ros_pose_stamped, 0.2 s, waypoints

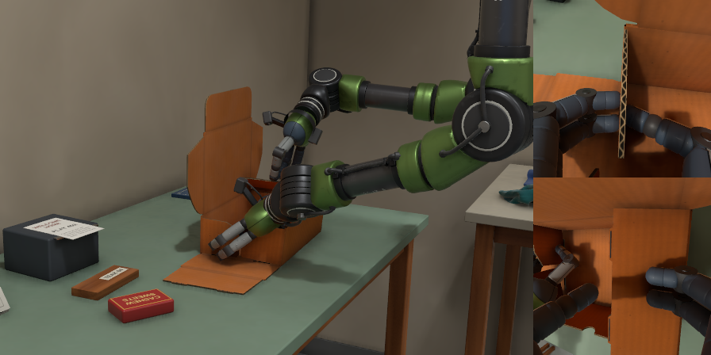R 503 -67 110, 27 36 -89, 14 -93 -34, 42, tips 0 -30 130, 12 29 131, -12 29 130. L 539 117 14, 77 9 -63, 8 -100 -4, 0, tips 0 7 128, 12 -8 132, -12 -8 129. Base. Camera -48 1309 455, 37 -90 -22, -92 -39 3
right_pose: {position: {x: 0.5033, y: -0.0673, z: 0.1103}, orientation: {x: -0.971, y: -0.045, z: -0.149, w: 0.180}}
right_gripper: {position: 0.0419}
right_thumb: {thumb_x: 0.0000, thumb_y: -0.0300, thumb_z: 0.1298}
right_index: {index_x: 0.0115, index_y: 0.0290, index_z: 0.1308}
right_middle: {middle_x: -0.0115, middle_y: 0.0289, middle_z: 0.1301}
left_pose: {position: {x: 0.5386, y: 0.1167, z: 0.0140}, orientation: {x: -0.902, y: -0.028, z: -0.429, w: 0.034}}
left_gripper: {position: 0.0000}
left_thumb: {thumb_x: 0.0000, thumb_y: 0.0069, thumb_z: 0.1275}
left_index: {index_x: 0.0115, index_y: -0.0084, index_z: 0.1318}
left_middle: {middle_x: -0.0115, middle_y: -0.0076, middle_z: 0.1295}
base: {forward: 0.0000, left: 0.0000, turn_left: 0.000}

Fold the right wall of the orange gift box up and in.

right_pose: {position: {x: 0.5014, y: -0.0490, z: 0.0827}, orientation: {x: -0.965, y: -0.049, z: -0.150, w: 0.211}}
right_gripper: {position: 0.0413}
right_thumb: {thumb_x: 0.0000, thumb_y: -0.0308, thumb_z: 0.1293}
right_index: {index_x: 0.0115, index_y: 0.0294, index_z: 0.1308}
right_middle: {middle_x: -0.0115, middle_y: 0.0286, middle_z: 0.1306}
left_pose: {position: {x: 0.5381, y: 0.1157, z: 0.0128}, orientation: {x: -0.900, y: -0.027, z: -0.434, w: 0.033}}
left_thumb: {thumb_x: 0.0000, thumb_y: -0.0019, thumb_z: 0.1221}
left_index: {index_x: 0.0115, index_y: 0.0008, index_z: 0.1256}
left_middle: {middle_x: -0.0115, middle_y: 0.0014, middle_z: 0.1246}
base: {forward: -0.0002, left: 0.0000, turn_left: 0.000}
